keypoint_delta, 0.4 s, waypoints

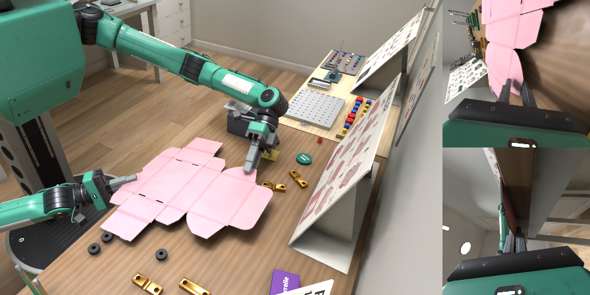R -237 637 635, 95 -17 26, 21 97 -13, 2. L 89 584 628, -34 57 -75, 39 81 44, 22. Base. Camera 632, 1 63 78, 100 -2 0

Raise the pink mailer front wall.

R500500500501504500499495502 L492486498496480487513516508 B500500500
